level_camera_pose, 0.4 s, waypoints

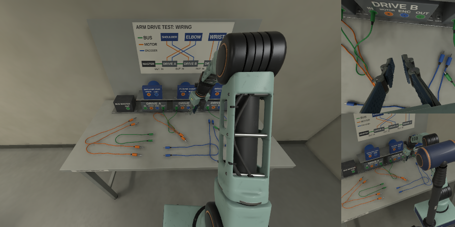R 148 538 610, -9 96 26, 92 -1 38, 22. Base. Camera 664, 0 67 74, 100 0 0
R537634402491596526592499538022 B500500500

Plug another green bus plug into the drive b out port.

R572640392484596523579499561022
